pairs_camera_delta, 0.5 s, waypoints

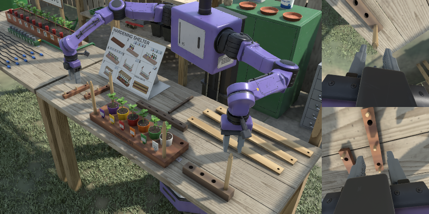R -470 -153 1800, 1 81 58, -70 -41 59, 46. L 242 137 1110, 1 81 58, 100 4 -7, 36. Base. Camera 1008, -1 -81 -58

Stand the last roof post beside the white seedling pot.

R: position x=+0 y=+0 z=+0 | L: position x=+0 y=+61 z=+43 | base forward=+0 left=+0 turn_left=+0.0
